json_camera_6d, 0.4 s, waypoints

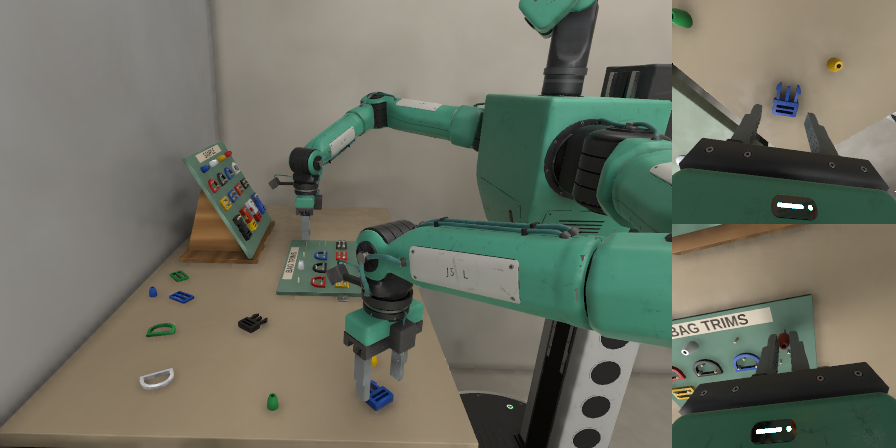R -85 29 1156, -2 95 32, 1 -32 95, 16. L 66 230 599, -3 94 33, 79 -18 59, 59. Base. Camera 453, 2 -94 -33
{"right": {"position": [-0.085, 0.029, 1.156], "rotation": [-1.000, -0.024, 0.001, 0.009, -0.323, 0.946], "gripper": 0.016}, "left": {"position": [0.066, 0.230, 0.599], "rotation": [-0.618, -0.273, 0.737, 0.786, -0.184, 0.591], "gripper": 0.059}, "base": [0.000, 0.000, 0.000]}

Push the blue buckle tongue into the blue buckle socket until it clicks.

{"right": {"position": [-0.086, 0.041, 1.161], "rotation": [-1.000, -0.025, 0.001, 0.010, -0.322, 0.947], "gripper": 0.000}, "left": {"position": [0.067, 0.250, 0.607], "rotation": [-0.618, -0.273, 0.737, 0.786, -0.184, 0.590], "gripper": 0.059}, "base": [0.000, 0.000, 0.000]}
